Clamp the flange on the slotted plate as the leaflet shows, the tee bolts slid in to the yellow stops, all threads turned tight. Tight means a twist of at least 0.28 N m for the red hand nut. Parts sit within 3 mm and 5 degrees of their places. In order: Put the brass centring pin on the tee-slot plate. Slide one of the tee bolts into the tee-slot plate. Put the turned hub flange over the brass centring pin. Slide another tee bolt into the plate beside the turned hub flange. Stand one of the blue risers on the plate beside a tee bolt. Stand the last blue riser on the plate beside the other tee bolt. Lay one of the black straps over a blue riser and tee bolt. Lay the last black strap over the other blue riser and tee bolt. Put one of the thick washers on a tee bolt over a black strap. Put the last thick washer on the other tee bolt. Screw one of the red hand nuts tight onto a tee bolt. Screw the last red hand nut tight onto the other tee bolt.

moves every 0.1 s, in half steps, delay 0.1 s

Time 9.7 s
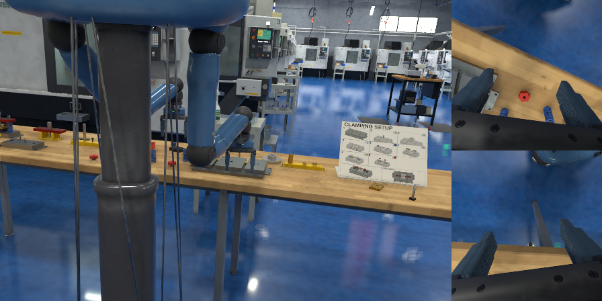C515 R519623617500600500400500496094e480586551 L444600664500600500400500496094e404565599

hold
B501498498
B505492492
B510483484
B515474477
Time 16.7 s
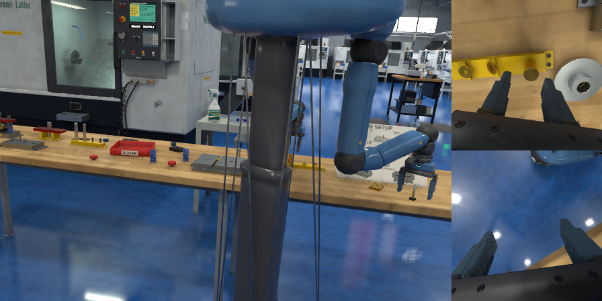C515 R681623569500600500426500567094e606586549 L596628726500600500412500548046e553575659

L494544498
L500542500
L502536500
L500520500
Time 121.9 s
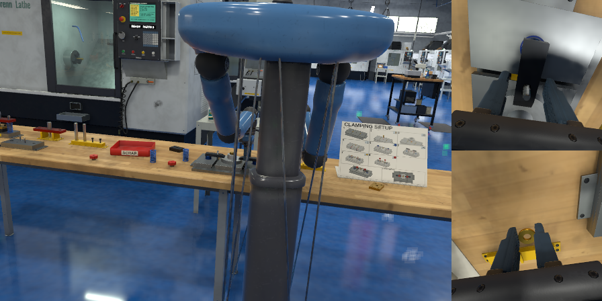C515 R594623687503599514402500521025e593600607 L534636704500600500478500402062e505584629

L500486500
L500462500
L494442494500504500500
L479434483500510500500
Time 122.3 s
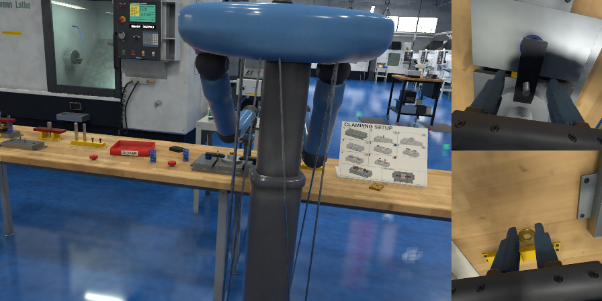C515 R594623687503599514402500521025e593600607 L534632704501600500478500402062e506584630

R488498503 L461446470504520500500
R466498510 L442472457512534499500
R443498517 L426492447516542499500
R421498524 L417500442518544499500
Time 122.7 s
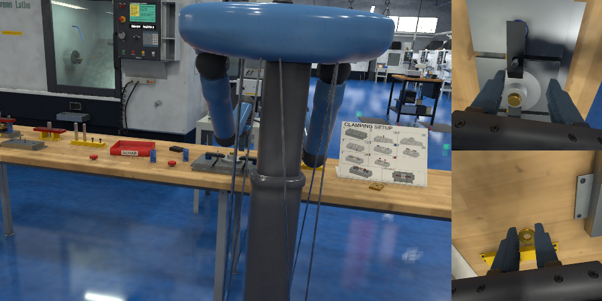C515 R591623689503599514402500521025e592600608 L526621698501600505463505407062e501589623

R409500528 L417500440516546503500
R407500530 L417500438512546507500
R409500528 L417502440510546510500
R409500528 L417502440509546512500
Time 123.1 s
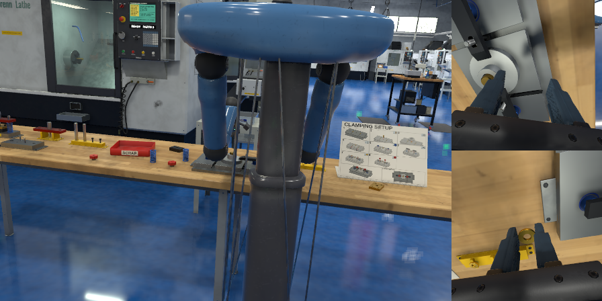C515 R569624695503599514402500521025e584597617 L505621683503598517430515430062e490600601

R409498528 L417502438507546514500
R407498528 L415506436503544514500
R407498528 L417516438499544514500
R411498528 L421530439495542514500
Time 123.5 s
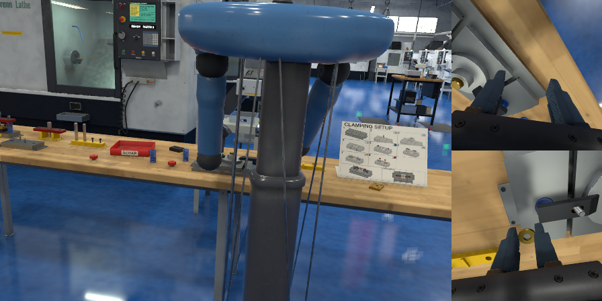C515 R551624701503599514402500522025e578593623 L489621671501598521412511455062e486603589

R423500523 L425546441487540513500
R443500519 L433560445478536509500
R466498512 L448562454476530503500
R488498505 L464548466478522499500
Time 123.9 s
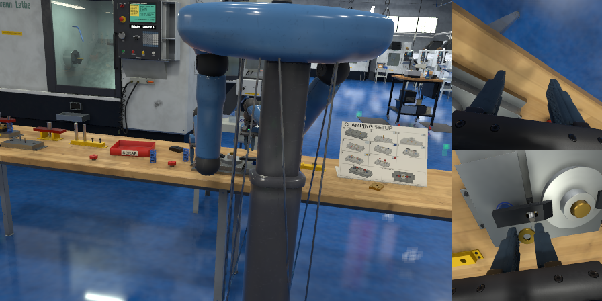C515 R535624706503599514402500521025e569587630 L473631658499599512401501483062e486604579

R498500500 L481530477484512499500
L492512490492504500500
hold
hold
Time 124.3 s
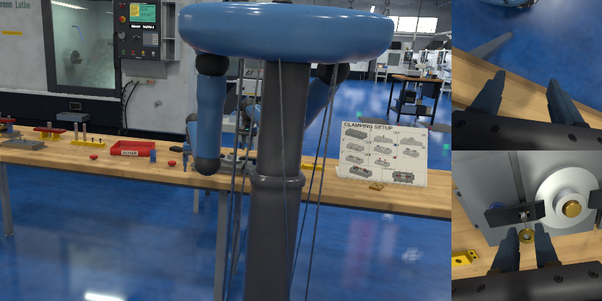C515 R533624707503599514402500521025e568586630 L468638653500600500400500494062e485603579

hold
R497508486
R497518476
R497520480
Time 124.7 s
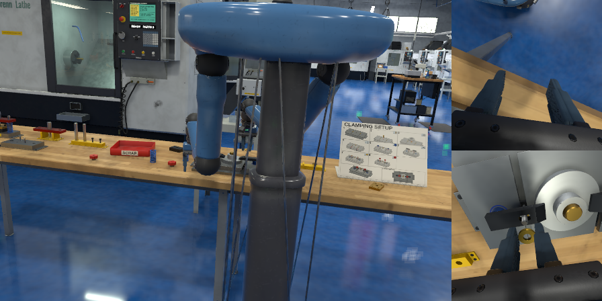C515 R533625705503599514402500521025e568587630 L467638653500600500400500494062e485603579

R500518490
R500516498
R500514500
R500510500
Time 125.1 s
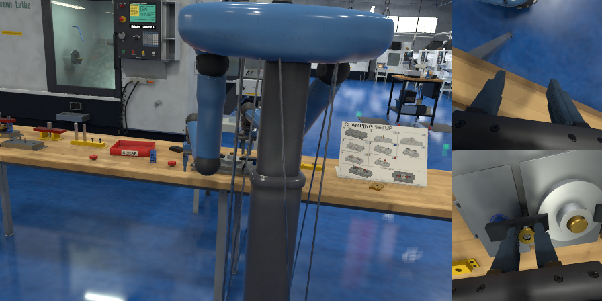C515 R532629703503599514402500521025e569589627 L468638653500600500400500494062e485603579

hold
hold
hold
R500508498
R500516500
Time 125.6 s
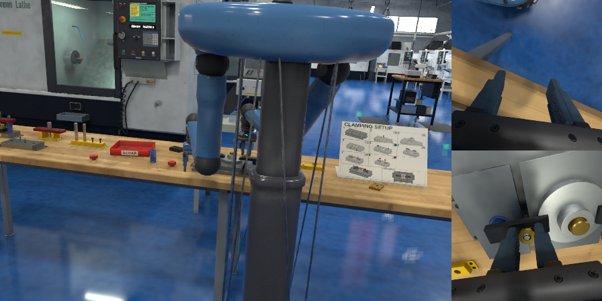C515 R532630703503599514402500521025e569589626 L468638653500600500400500494062e485603579

R500512500
hold
hold
hold
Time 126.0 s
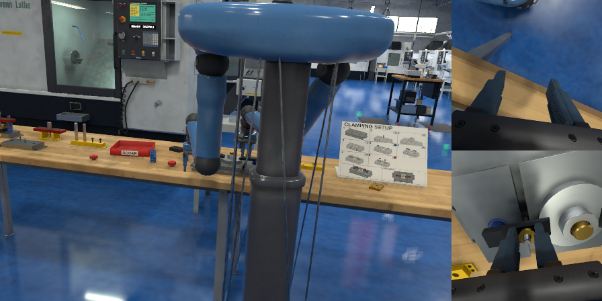C515 R532632703503599514402500521025e569589626 L468638653500600500400500494062e485603579

R502498500500500500516
hold
R500500500
hold
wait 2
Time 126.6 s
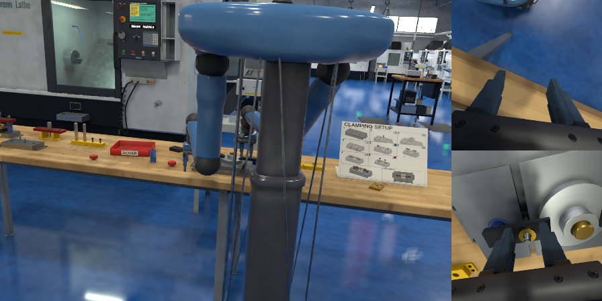C515 R532632703503599514402500521041e569589626 L468638653500600500400500494062e485603579

R502484500
R504458500
R522446503498502500500
R550454508498504500500
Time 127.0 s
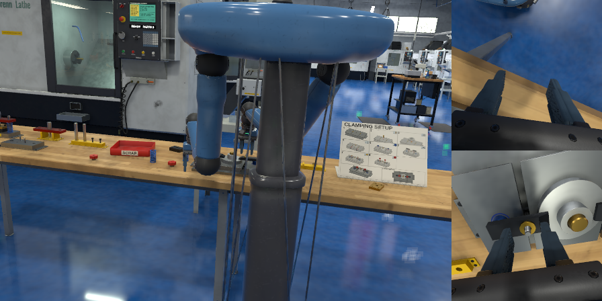C515 R533626703503599514402500522041e569589627 L468638653500600500400500494062e485603579

R579472512496506500500
R599488518496508502500
R607498519496508502500
R609500519494508500500
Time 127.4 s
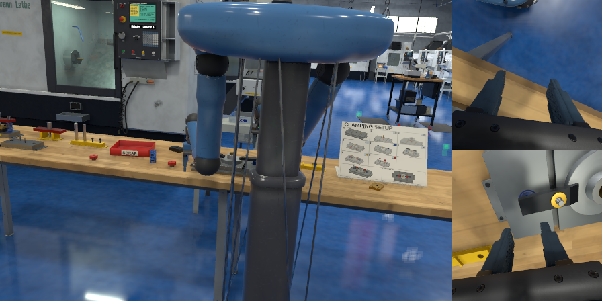C515 R551621706502599512404499526041e575589629 L467638653500600500400500494062e485604579

R607500519494508500500
R607498519496510500500
R609498519496510500500
R609500519496508502500
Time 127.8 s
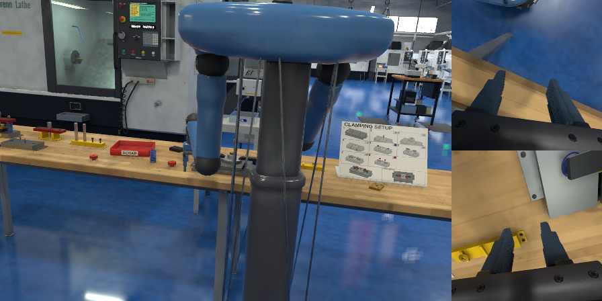C515 R578621711502600507406499534041e587589632 L467638653500600500400500494062e485603579

R607500517496508502500
R609500517496508500500
R607506519496508500500
R605516519496508500500
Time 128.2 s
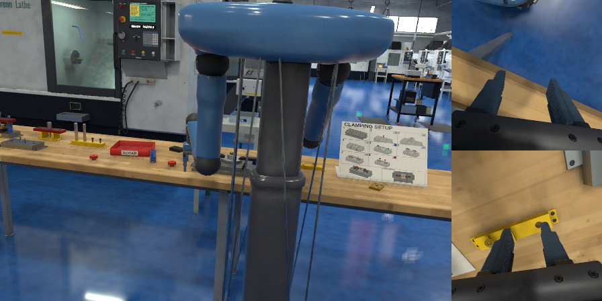C515 R600621714500600504408499539041e595587635 L468638653500600500400500494062e485603579

R601530517496508500500
R593548516496508500500
R575552513498506500500
R554548510498504498500
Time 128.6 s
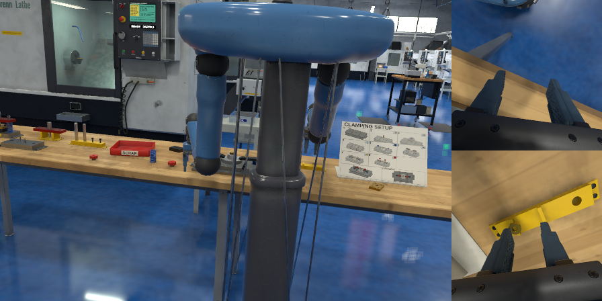C515 R621630718500600500410499544041e604583640 L468638653500600500400500494062e485603579

R530532505
R510512502500502500500
hold
hold
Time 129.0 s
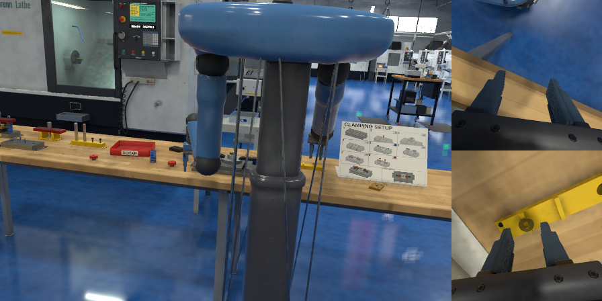C515 R627635719500600500411500546041e608581642 L468638653500600500400500494062e485604579

hold
R500516498500500500493
R500532496
R500536498
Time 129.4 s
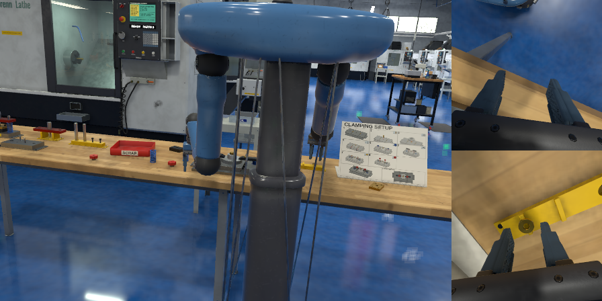C515 R627638719500600500411500546041e608581642 L468638653500600500400500494062e485603579

R500530500
R500516500
hold
hold
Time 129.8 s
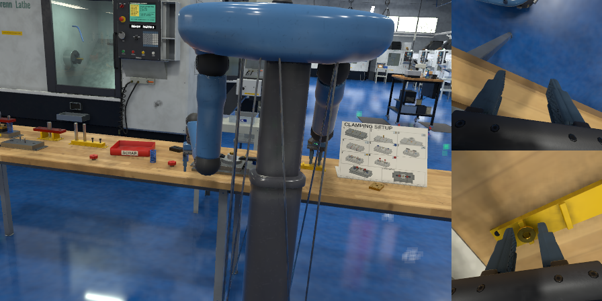C515 R627643719500600500411500546034e608581641 L468638653500600500400500494062e485604579

hold
R500500500
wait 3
R500498498500500498481
hold
R500500500
hold
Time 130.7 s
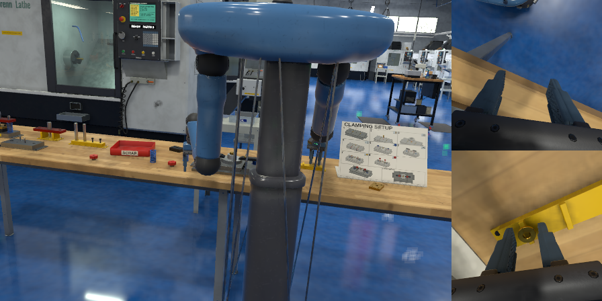C515 R627643719501600500411501546034e607582641 L468638653500600500400500494062e485603579

hold
hold
R500494500
R500484500
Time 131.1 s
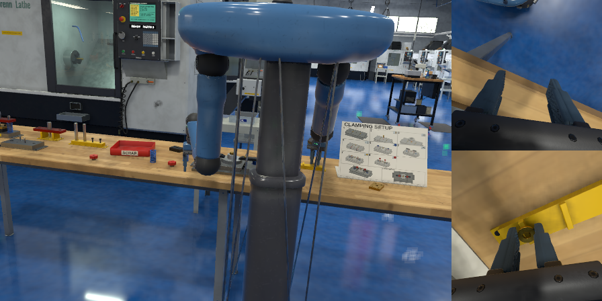C515 R627643719501600500411501546024e607581641 L468638653500600500400500494062e485603579

R500484498
R500492498
hold
hold
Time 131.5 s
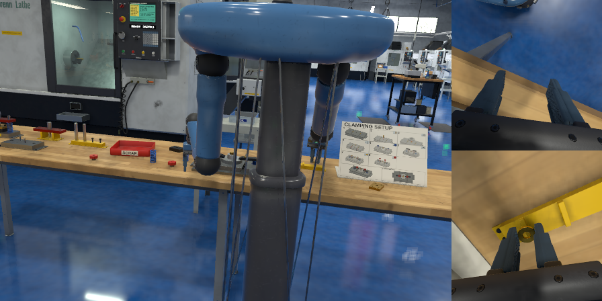C515 R627641719501600500411501546024e607582641 L468638653500600500400500494062e485603579

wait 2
R500498500 L500498500
R500490500e500492498 L500490500e500490500
R500474500e500476498 L500474500e500474500
R500458500e500464498 L500458500e500462500
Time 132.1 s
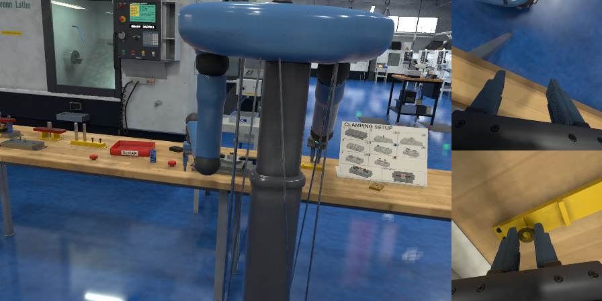C515 R627639719501600500411501546024e607579641 L468636653500600500400500494062e485601579

R500448498e500460498 L500450498e500460502
R500450498e500460498 L500452498e500460502
R500458500e500460500 L500456500e500460502
R500464500e500460500 L500462500e500460500
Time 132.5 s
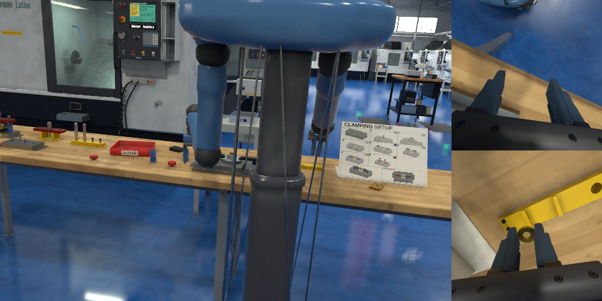C515 R627629719501600500411501546024e607572641 L468627653500600500400500494062e485594580

R500470500e500460498 L500470500e500460496
R500482500e500470498 L500484500e502468496
hold
hold
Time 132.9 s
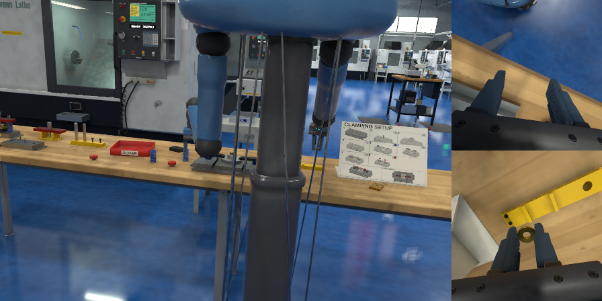C515 R627623719501600500411501546024e607564641 L468620653500600500400500494062e485586579

hold
hold
hold
B501503499
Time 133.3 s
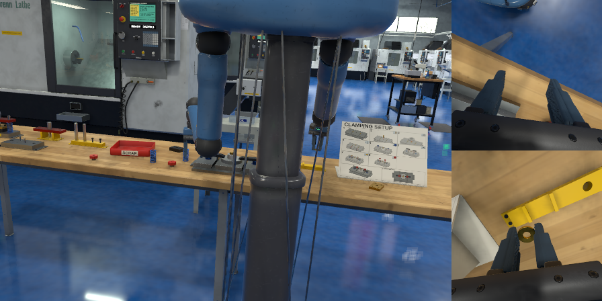C515 R627623719501600500411501546024e607564641 L468621653500600500400500494062e485586579

B502510496
B504520491
R494498500500500500500 B507531487
B509540483
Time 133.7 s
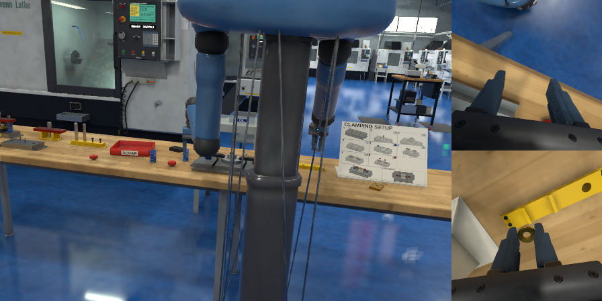C515 R626624718500600500412500547024e604564641 L466620655499600500400499495062e481586580

B510547480
B512553478
B513558476
B514561473
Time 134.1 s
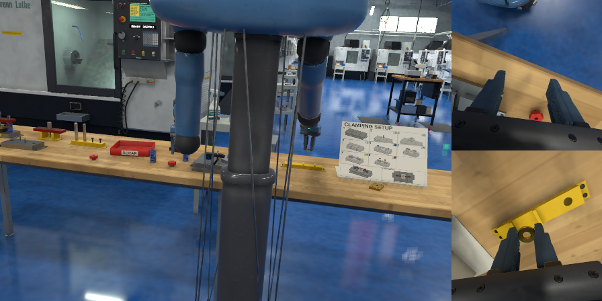C515 R613623716500600500415500552024e589564640 L450621663500600500400500501062e462586587

B515563472
B516565472
B515565472
B514563473
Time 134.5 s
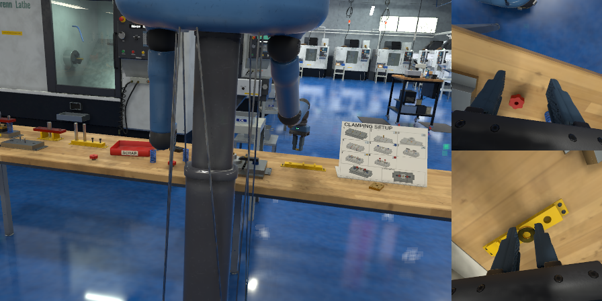C515 R598623715500600500419500559024e567564641 L431620675500600500400500509062e437586599

B513559475
B513554477
B511548479
B509541482
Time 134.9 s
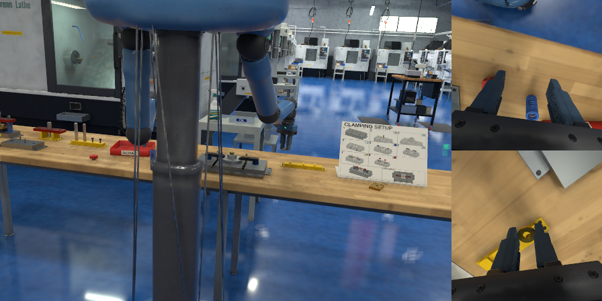C515 R582623715501600500424501565024e546564644 L413621688500600500401500517062e413586612

B507532486
B505523490
B503515494
hold
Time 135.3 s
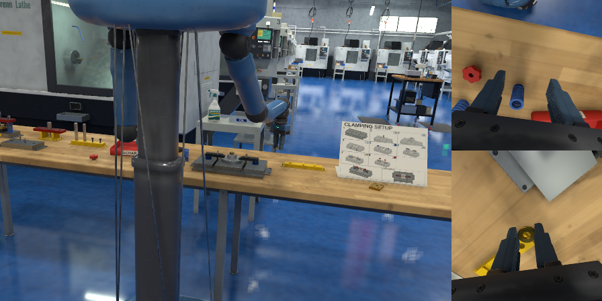C515 R574623716501600499427501569024e534564646 L403621697500600500402500522062e399586621

hold
R500500498 L500498498500498500500 B500500500
R478500499500496500500 L480500503500486500500
R448500500500490500500 L452506512500472500500
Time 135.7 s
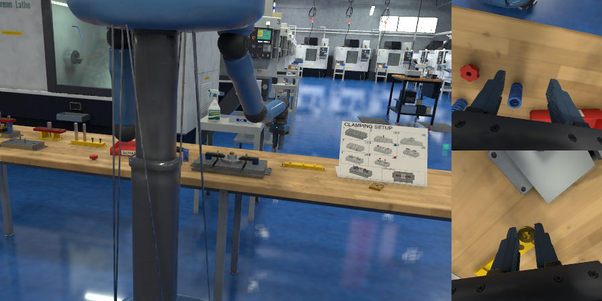C515 R574623715500600500428500569024e534564646 L403620697500600500402500522062e399586621

R420500502500484500500 L425510519500458500500
R404498502500480500500 L409510522500448500500
R398500501500480500500 L405510522500444500500
R400500499500480500500 L407508522500444502500
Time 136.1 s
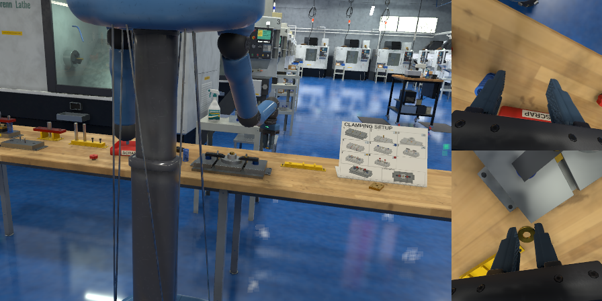C515 R558623716500600500420500560024e525570643 L388622701500600500400500492062e398586625

R402502498500480502500 L407508520500444502500
R402502500498480502500 L407508522500442502500
R400500503498480502500 L405508524500442502500
R398500503500480502500 L403510524500444502500
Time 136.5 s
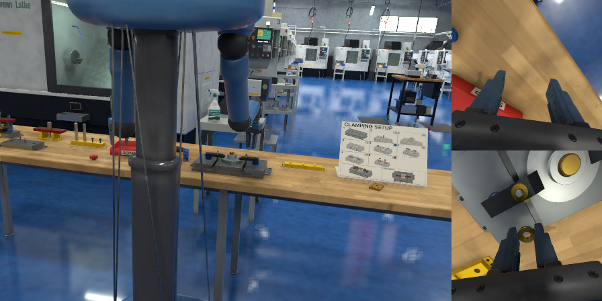C515 R536624716500600500412500548024e516574639 L368624706500600500413500451062e394585633

R398500501500480500500 L403514522502444502500
R400500499500480500500 L407518520502444502500
R402500500500480502500 L415530520500448500500
R406500500500480502500 L425540519500454500500
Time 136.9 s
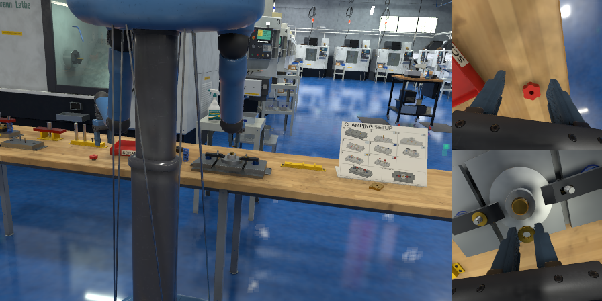C515 R514624716501600499406501533024e507576637 L346628711500600500442500418062e386582642

R426500499500484502500 L445540515500466502500
R448500500500490502500 L464534510500478502500
R474500501 L484518503
R494500500500498500500 L496504500502498502500
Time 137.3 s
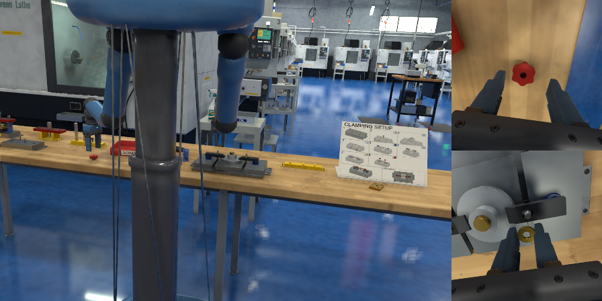C515 R497624716500600499402500522024e502576637 L333636714500600499466500406062e379579648

hold
L502498500
hold
hold
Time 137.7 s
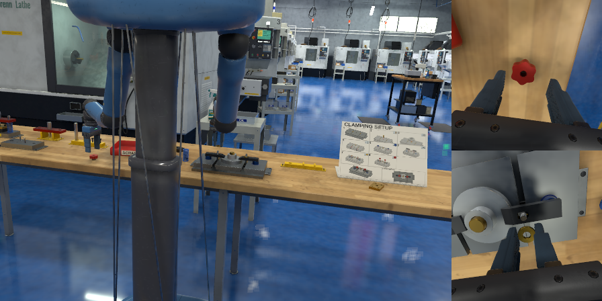C515 R496624716500600499402500521024e501576637 L333637714499600500467500405062e378579648

L500500502
L500500502
hold
hold
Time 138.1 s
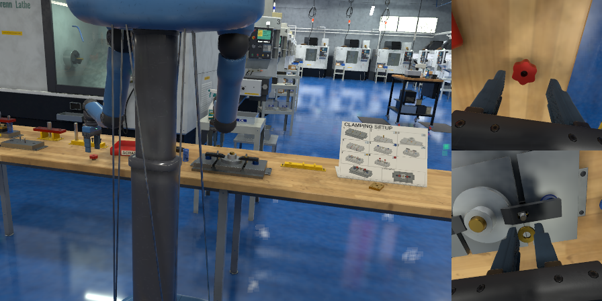C515 R496624716500600499402500521024e501576638 L333637715499600500467500406062e378579649

R499506484 L502514502500498500500
R499514472 L504528506500496498500
R497518476 L504534504
R497518488 L502534502
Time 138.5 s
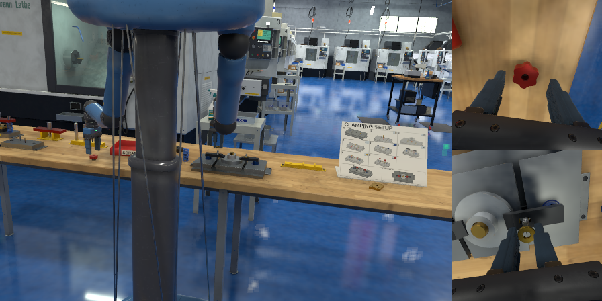C515 R496626713500600499402500521024e501577634 L333640715500600500469500405062e378578649

R500518496 L500532500
R502514500 L500526500
R500508500 L500516500
R500504500
